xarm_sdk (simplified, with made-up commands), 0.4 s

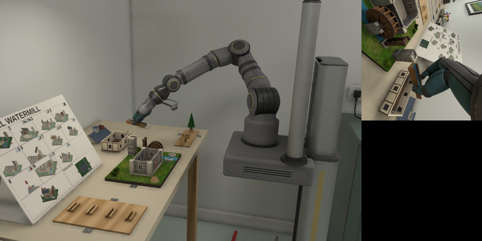R 561 32 124, 57 -19 -80, 30 95 -1, 6, tips 13 25 104, 13 51 106, 5 37 53. Base. Camera 29 1315 566, 25 -92 -30, -97 -26 1
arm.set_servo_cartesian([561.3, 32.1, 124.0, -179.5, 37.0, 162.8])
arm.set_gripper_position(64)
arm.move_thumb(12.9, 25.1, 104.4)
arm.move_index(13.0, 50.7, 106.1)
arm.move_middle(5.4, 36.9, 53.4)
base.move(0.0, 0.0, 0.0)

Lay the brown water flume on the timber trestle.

arm.set_servo_cartesian([514.7, 94.1, 118.4, -179.7, 36.9, 180.3])
arm.set_gripper_position(0)
arm.move_thumb(13.8, 36.3, 101.7)
arm.move_index(14.8, 39.3, 102.6)
arm.move_middle(5.4, 36.9, 53.3)
base.move(0.1, -0.1, 0.0)
